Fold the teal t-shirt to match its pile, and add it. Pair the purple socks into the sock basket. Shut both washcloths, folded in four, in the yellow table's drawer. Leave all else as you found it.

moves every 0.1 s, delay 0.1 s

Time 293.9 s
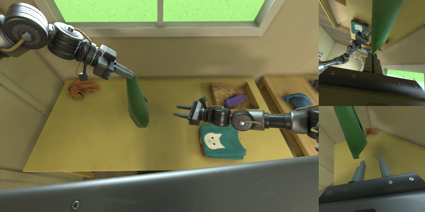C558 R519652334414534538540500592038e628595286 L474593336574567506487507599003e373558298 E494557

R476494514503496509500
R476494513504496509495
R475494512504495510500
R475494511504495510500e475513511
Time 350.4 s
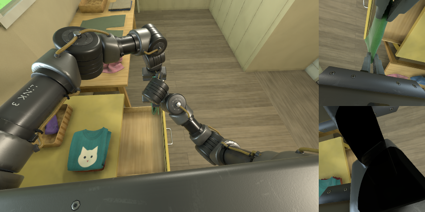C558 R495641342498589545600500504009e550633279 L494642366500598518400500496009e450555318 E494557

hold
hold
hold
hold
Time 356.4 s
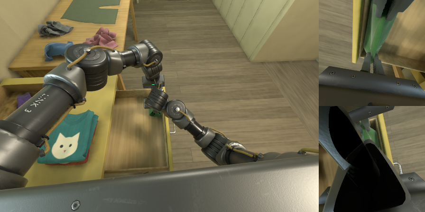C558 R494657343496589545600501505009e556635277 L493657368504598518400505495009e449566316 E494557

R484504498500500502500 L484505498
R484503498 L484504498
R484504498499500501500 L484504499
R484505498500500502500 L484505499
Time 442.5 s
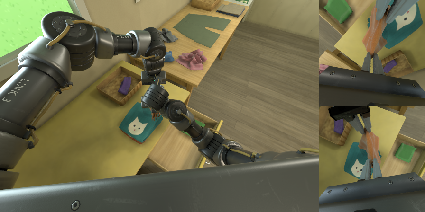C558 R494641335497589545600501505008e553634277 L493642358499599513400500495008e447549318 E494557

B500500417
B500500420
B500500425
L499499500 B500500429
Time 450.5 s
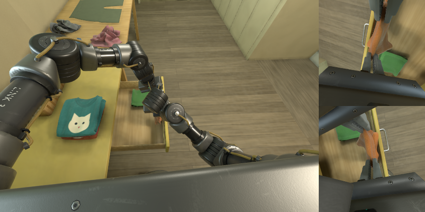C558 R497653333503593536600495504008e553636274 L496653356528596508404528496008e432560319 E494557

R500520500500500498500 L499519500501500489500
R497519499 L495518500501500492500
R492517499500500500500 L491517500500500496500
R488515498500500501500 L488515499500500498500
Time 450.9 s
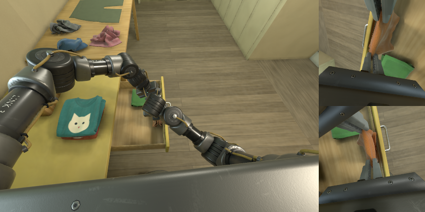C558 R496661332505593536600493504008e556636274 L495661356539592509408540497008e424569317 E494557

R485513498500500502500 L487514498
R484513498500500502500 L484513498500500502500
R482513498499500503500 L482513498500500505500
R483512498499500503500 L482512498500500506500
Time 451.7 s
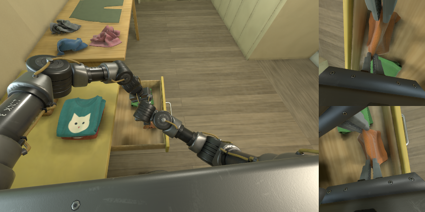C558 R484671332500593536600499504008e551635275 L483671355532595508405532497008e420573316 E494557

hold
hold
hold
hold
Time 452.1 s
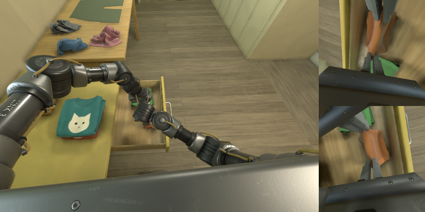C558 R483672331499593536600500504008e550635275 L482672355530595508405531496008e420573315 E494557

R500494500501500501500 L500494501
R501488500502500501500 L501488501
R502480500503501502500 L502480500501500500500
R504475500504501502500 L504475500502500500500
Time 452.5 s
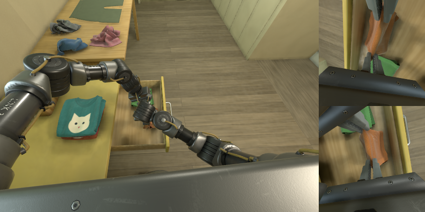C558 R483669331498593538600501504008e551635275 L482669355530595508405531496008e419572316 E494557

R505472500504500502500 L505471501502499500500e496478504
R507471500504500502500 L506472500502499500500
R508472501504500502500 L508473501
R510473501503501502500 L510473501501500501500
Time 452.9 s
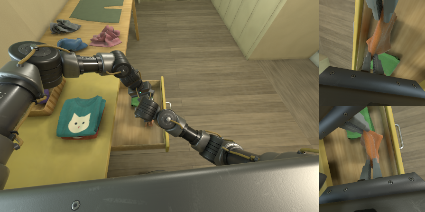C558 R485657331495590543600504504008e553635276 L484657355530595512405531496008e417564317 E494557

R512475501503501502500 L513474501501500500500
R514476501502500502500 L514476501501500500500
R516477501502500502500 L515477501501499500500
R517477501502500502500 L517477501
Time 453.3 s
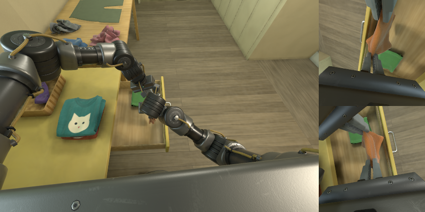C558 R490647332493588546600506504008e556635277 L489647356530594513405531496008e419557318 E494557

R519479502503501502500 L520479502501500500500
R521481502 L522481503502500500500
R524485503501500501500 L523486502
R525488502 L525488502
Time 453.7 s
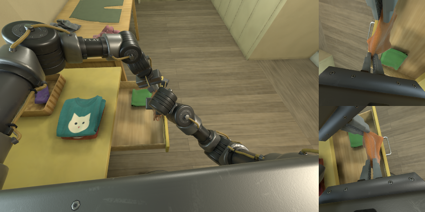C558 R498639333491587549600508504008e559635276 L497639356530594515405531497008e424553319 E494557

R526491502 L527490502
R527493503 L527492503
R527499503501501498500 L526499503
R524506502501501497500 L524506503
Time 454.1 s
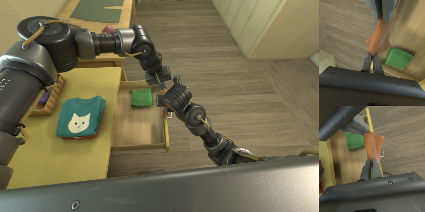C558 R509635334490586549600509504008e562637272 L508635357530594515405531496008e434551319 E494557

R518515501500500496500 L518516502
R511522501499500496500 L511522501
R501526500499500495500 L501525500500500499500
R493526499498500494500 L492525500499500498500
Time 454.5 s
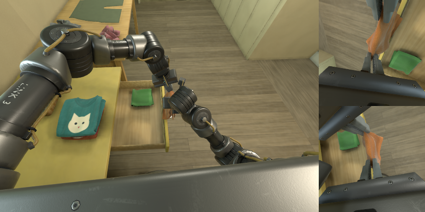C558 R515642334495587549600503504008e569638269 L515642358530594515405531496008e443555319 E494557

R486524499498500495500 L485524499499500498500
R482521499498500496500 L482522498499500498500
R479519497497500497500 L480519497499501498500
R478516497497500498500 L478516498499501499500e482506500
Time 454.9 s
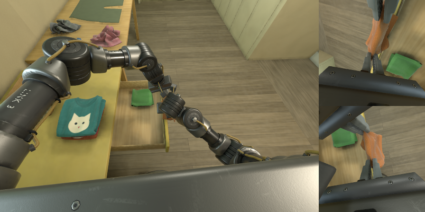C558 R510652334501588547600496504008e570637272 L509652357533593513406534496008e439562318 E494557

R476514497497500499500 L476514498
R475513497497500500500 L475513498499500500500
R475513497497500500500 L475514497498500500500
R475514497497500500500 L475514497
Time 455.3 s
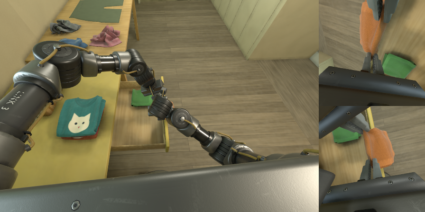C558 R500658333503590543600495504008e563636275 L499658357534593512406534496008e430565318 E494557

R476515497497500500500 L476515498499501501500
R476516497497500502500 L476517498
R477516498498500503500 L478517498499500502500
R478517497498500503500 L478517498499500502500
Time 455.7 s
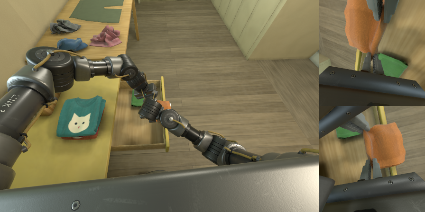C558 R490664332502592539600497503008e556635276 L490664356533594510406533497008e424568317 E494557

R482515498 L482514498499500502500
R487511498499500502500 L486511498499500501500
R493505499 L493505499
R498502499 L498502500
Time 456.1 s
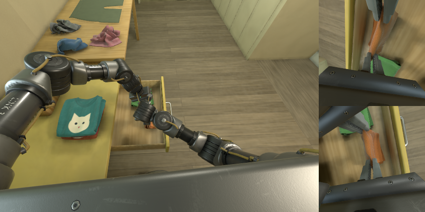C558 R484669331499593538600500503008e552635276 L483670355531595508405531496008e420571316 E494557

hold
hold
hold
hold
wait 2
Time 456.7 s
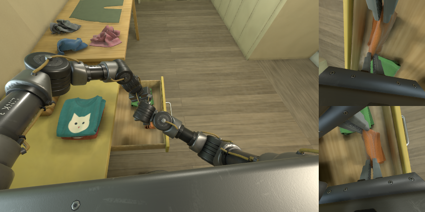C558 R484670331499593538600500504008e552635275 L483670355531595508405531496008e420571316 E494557

R496500499499500501500 L496500500500500502500
R492501499 L492501499500500503500
R487503498500500502500 L487504499500500505500
R484505498500500503500 L483506498500500506500
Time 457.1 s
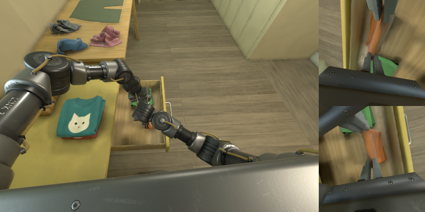C558 R481670331498593537600501503008e550635275 L481670355528596508404529496008e420571316 E494557

R482507498500500504500 L482508498500500507500
R482508498499500504500 L483509498499500507500
R484510498499500503500 L484511499499500507500
R484511498499499504500 L485512499500500507500
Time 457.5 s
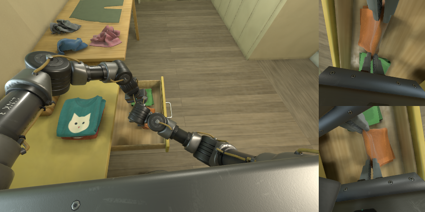C558 R474673331493593537600506503008e547634275 L474673354519598508402520496008e420571316 E494557

R485512499499499504500 L485513499500500507500
R486513498499500504500 L486514498500500507500
R487513498499500503500 L487514499500500508500
R488514498499500504500 L487515499500500508500
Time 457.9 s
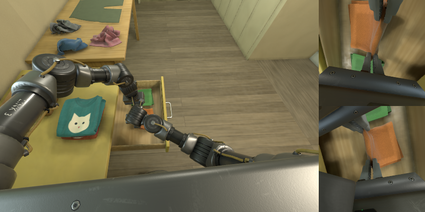C558 R469678330489593536599511504008e543634274 L468679354510599508401511496008e423573316 E494557

R488514498500500504500 L488515499499500509500
R489515498500500504500 L489516498499500509500
R490516499500500504500 L491516499500500509500
R493516499500500504500e499499501 L493516499500500508500
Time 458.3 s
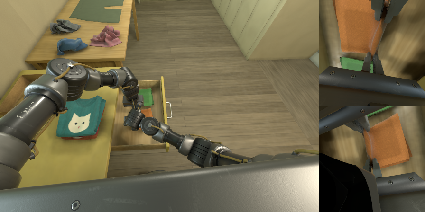C558 R464684330484592535599515504008e541634273 L463685354498600506400499496008e429576315 E494557

R495513499500500503500e501499502 L495513500500500507500
R497510500 L497510500500500506500
L498506500
hold
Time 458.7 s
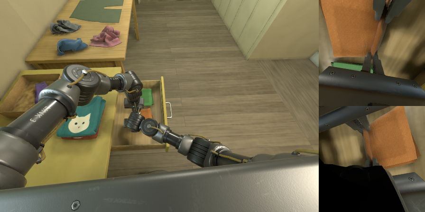C558 R462690330482592535598518504008e540634274 L461690354489599506401490496008e437581314 E494557

R500501500
hold
L501502500
hold
hold
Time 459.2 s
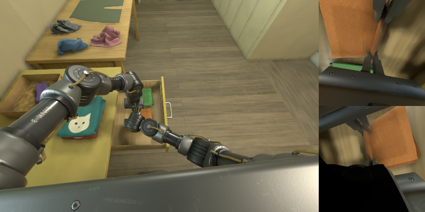C558 R462690330481592536598518504008e540634274 L461690354489599507401489496008e438581314 E494557

R499500500499500501500 L499501500500500501500
R497500500499500502507 L498501500500500502507
R496499500500500503500 L497501500500500503500
R496499500500500502515 L496500500500500503515e503504499
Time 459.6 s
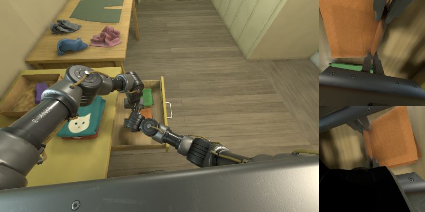C558 R461690330480592535598520504013e540634273 L460690353487599506401487496008e438581314 E494557

R497499499500500502500e501500502 L496500500500500503500e502505498
R496499499500500502507e501499503 L496499499500500503507e502505498
R497499500500500502500e501499503 L497499499500500503500e503504498
R496499500500500502500e500499502 L497499500500500503500e503503499
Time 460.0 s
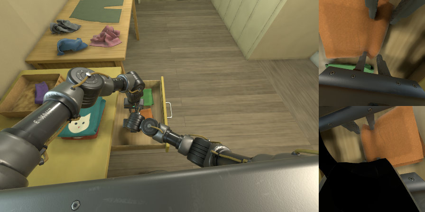C558 R460689329477591535597523504030e540634273 L459690353483598506402483496030e440583313 E494557

hold
L499500500
hold
hold
R498499500500500501500 L498499500500500502500
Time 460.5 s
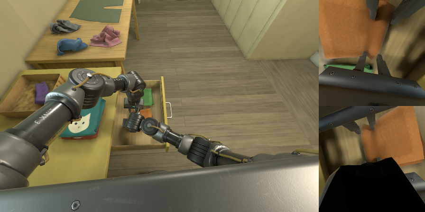C558 R459689329476591535597524504030e540633274 L458690353481598506402481496030e440584313 E494557

R496499500500500503500 L496499500500500503500
R493499499500500505500 L493499499500500505500
R491499499499500506500e500500500 L490499499499500507500
R489499499499500507500e501499502 L489499499499500508500e513508495
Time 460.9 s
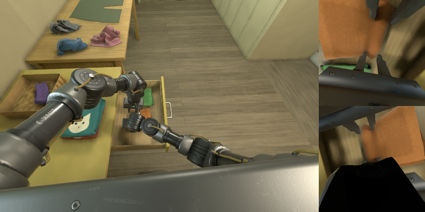C558 R457689329472589535596529504030e540634273 L456689353476597506403476496030e442584312 E494557

R489499499500500507500e502500501 L489499499500500509500
R490499499500500508500e502502497 L489499498500500510500
R489498499500500509500e502502495 L490498499500500510500
R491498499499500508500 L492498499499500509500
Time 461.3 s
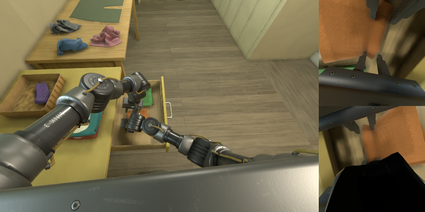C558 R453688329463586535592538503030e541634273 L452689353464593506407464496030e448587310 E494557

R494499499499500506500 L494499498499500507500
R496500499500500504500 L496499499500500505500
L498500499500500502500
hold
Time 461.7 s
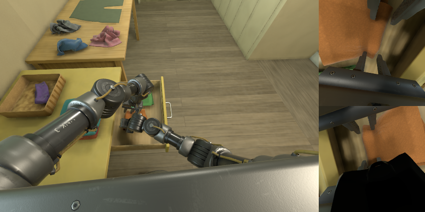C558 R450688329456583534589545503030e541635272 L449689352456590505410456496030e455590307 E494557

hold
hold
R501494500500500499503 L500495500500500499500
R503489500501500498504 L502489500500500498504e483490509
R505482501501500498500 L505482501500500497500e480485512
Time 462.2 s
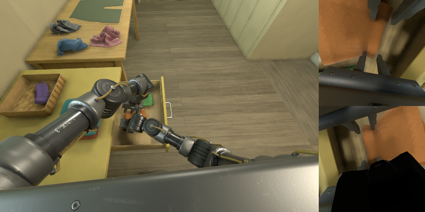C558 R450687329457583535589545503030e541635271 L449688352456590505410456497030e455589308 E494557

R508478501502501497505 L509478501500500496504
R513478501503501494500 L513478502501500493500
R517480502504501492500 L517480502502500489500
R520482503504501491500 L520482502502500487500
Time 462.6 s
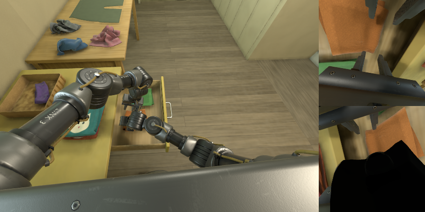C558 R453679329461584537591541504036e543635272 L453680353462592506408462496036e446582313 E494557

R520483502503502492503 L521484502502501488504
R522483502503502493500 L522484502502501489500
R522483502503501494500 L522484502502500490500
R519486502503500495500 L518487501501500493500
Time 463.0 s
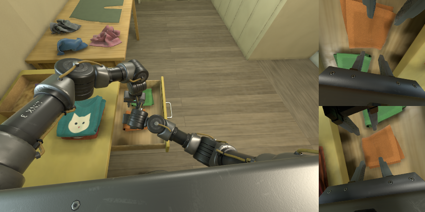C558 R462672330471586542595530503039e548635274 L461673354478597509403478496040e436575316 E494557

R514491501502500496500 L514491501500500495500
R507495501 L507496501500500497500
L502498501
R500500500
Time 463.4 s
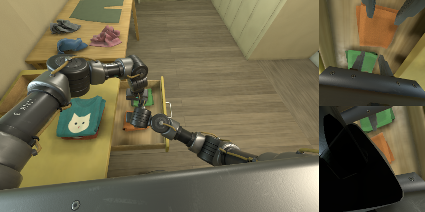C558 R468667330476586544597525504039e551635276 L467669354485598510401486496040e433573316 E494557

hold
hold
R507495500500500502500 L497494501499500498500
R515488500500500505497 L493488502499500496503
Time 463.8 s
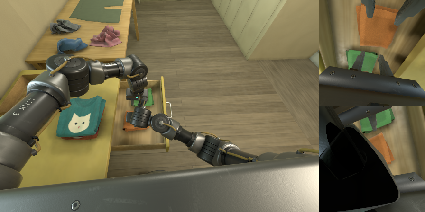C558 R468667330476586544597525504039e551635276 L467669354486598510401486496040e433573316 E494557

R525482501499500509500 L488478503498499493500
R530481502499500511500 L487475502497499492500
R523487502e501510469 L490480502
R510495501501500503500e503502495 L496492500499500498500
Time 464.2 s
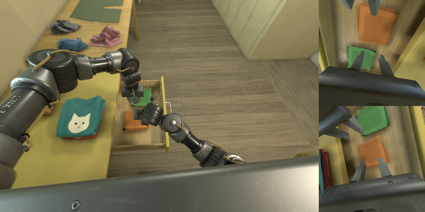C558 R476661330467584543594535504036e553640262 L463662355494600507400494495043e423568317 E494557

Re505498511
R501501502
R510496502499500503500e493502489 L495492500499500498500
R523492503499500507497e477505467 L489481499498500495500
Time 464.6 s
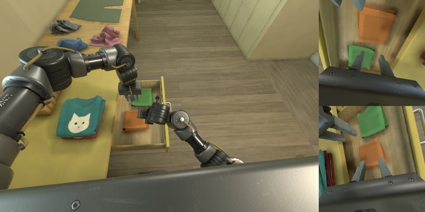C558 R479660331465582544593538504036e554640262 L462660355495600506400496495043e421567317 E494557

R527493502499500508500e471503466 L487477500498500494500
R516498501e487501490 L493487500499500496500
R506499501e508499514
R502500502e519498525
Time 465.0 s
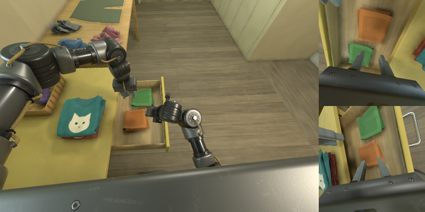C558 R487658332457579543589546504033e547641254 L458653356502600504400502495043e414564317 E494557

R501500501500500500500e523497527
Re525495529
Re527492532 L499499499
Re529489534
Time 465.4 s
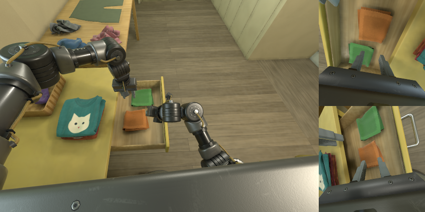C558 R488658332458579544589545504033e556640263 L458653356502600504400502496043e414564316 E494557

Re530486535
R509501502499500503500e539485529 L497493500500499499503
R525501504498499508500e550490512 L490481500499497497500e484480499
R539500506498499511500e556495494 L484472499499495495505e476471497
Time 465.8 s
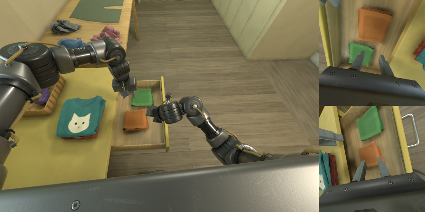C558 R488658332457579544589546504033e569635276 L458652355502600504400502495043e413563316 E494557

R543500507498498512500e552497483 L483469497498495495500e474472495
R543501510498499511497 L483470496498495495500e475475494
R542504511498499511500 L482471496498495496500
R540506513497499512500 L482472496498495496500
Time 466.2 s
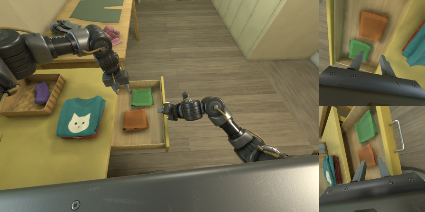C558 R505658335445573540581559504033e589633272 L451641355509600503401509488048e403552315 E494557

R537507515497499513500 L483472495498494496500e475481490
R532509517496500514500 L484474495499494496504e477480489
R526515518495502514500 L485478495499495497500e482480490
R522521521494503514500 L487482495499495498505e485482491
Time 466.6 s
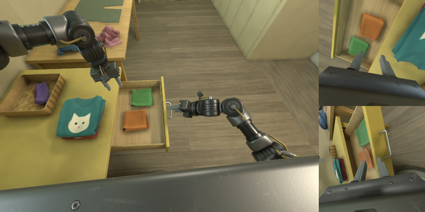C558 R520661341432564537569572502030e602630266 L444629353514599502403514480048e393544311 E494557

R518526521493503514500 L488485495499495498500
R516527520493503514497 L488486495499495498500
R512527517493503514500 L489487496499495498500
R508527513494503513500 L489485495499494498505
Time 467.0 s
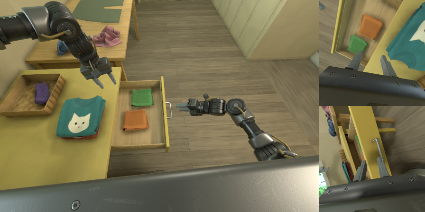C558 R528671349422552534553584492030e602630267 L439623351517599502405517473053e387539307 E494557

R502528507495502510500 L488482494498492497500
R494525502497501506500 L487482494498491498500
R486518500 L489486495498492498500e489491491
R486510499 L494492497499494499500e495492495
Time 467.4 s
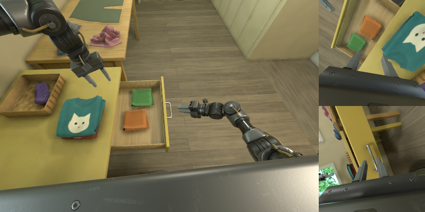C558 R529682352416542533539591485027e597630273 L434616349520598502409519463058e381536303 E494557

R491504499
L500500500500499500503
R500500500 L501500500
hold
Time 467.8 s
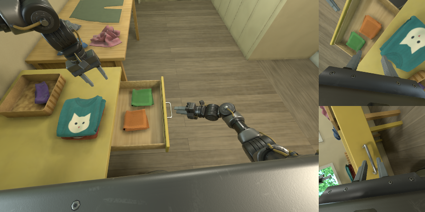C558 R525684352416542533539591485027e594631273 L433614349521598502411519458058e380534302 E494557

hold
hold
hold
hold
